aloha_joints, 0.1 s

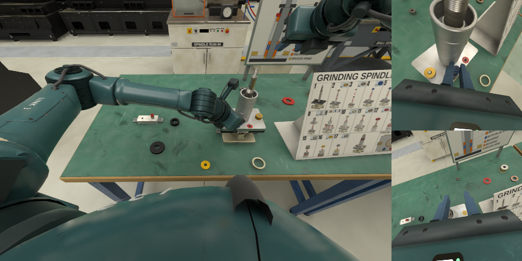R joints 93 37 -71 107 -124 83 58, 567 -106 343, 75 14 -65, 18 -98 -1, 34. L joints 78 30 -94 110 -139 48 52, 500 -29 117, 53 -51 -67, -69 -72 0, 14. Torso joints 428. Base. Head 15 50. Camera 104 20 501, 62 17 -77, 26 -97 0
[1.359, 0.532, -1.643, 1.917, -2.432, 0.846, 0.912, 0.13, 1.629, 0.638, -1.232, 1.876, -2.159, 1.455, 1.010, 0.31, 0.428, 0.000, 0.000, 0.000, 0.263, 0.873]

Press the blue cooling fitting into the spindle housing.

[1.342, 0.529, -1.647, 1.907, -2.449, 0.836, 0.913, 0.04, 1.627, 0.637, -1.232, 1.874, -2.159, 1.453, 1.009, 0.31, 0.428, 0.000, 0.000, 0.000, 0.263, 0.873]
